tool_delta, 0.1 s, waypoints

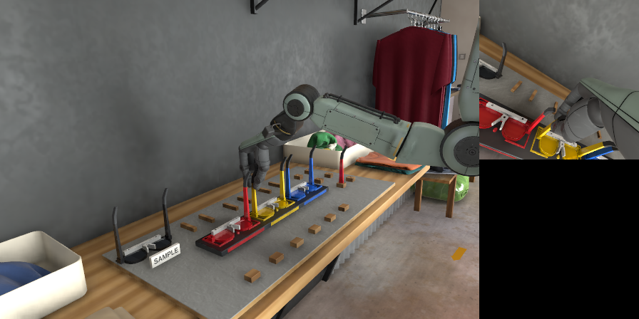R 23 309 902, -8 100 5, -67 -9 74, 0, tips 20 47 148, 22 69 149, 9 54 76, -13 52 68. Base. Camera 436, -1 26 97, 100 5 0

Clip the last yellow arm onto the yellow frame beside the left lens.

R500499510500500500500t506534484i507467483m500499500r500499500 B500500500
